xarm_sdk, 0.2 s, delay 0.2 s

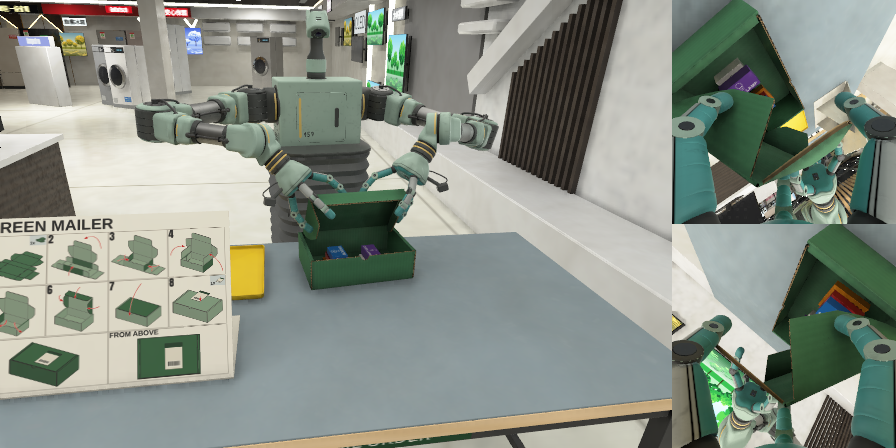R 536 -84 181, 31 66 -68, -95 15 -28, 123, tips 0 -72 147, 62 34 146, -57 33 147. L 540 70 182, 21 -61 -77, 97 5 22, 124, tips 0 70 147, 60 -36 147, -61 -36 146. Base. Camera 1471 -312 553, -89 24 -39, 25 97 2
right.set_servo_cartesian([535.7, -83.5, 181.4, -157.7, 42.3, -83.4])
right.set_gripper_position(736)
right.move_thumb(0.0, -72.0, 146.9)
right.move_index(61.8, 33.6, 146.4)
right.move_middle(-57.4, 33.3, 146.5)
left.set_servo_cartesian([540.3, 69.6, 181.5, 163.9, 37.1, 83.1])
left.set_gripper_position(744)
left.move_thumb(0.0, 70.2, 146.8)
left.move_index(60.5, -35.6, 146.6)
left.move_middle(-60.5, -35.6, 146.3)
base.move(0.0, 0.0, 0.0)

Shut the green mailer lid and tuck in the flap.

right.set_servo_cartesian([557.5, -82.9, 151.8, -176.4, 42.7, -96.0])
right.set_gripper_position(741)
right.move_thumb(0.0, -69.8, 145.9)
right.move_index(60.6, 34.9, 146.5)
right.move_middle(-60.8, 35.3, 146.4)
left.set_servo_cartesian([562.3, 69.0, 150.4, 181.2, 37.9, 94.0])
left.set_gripper_position(722)
left.move_thumb(0.0, 69.7, 146.5)
left.move_index(56.4, -34.6, 147.4)
left.move_middle(-59.6, -33.8, 146.6)
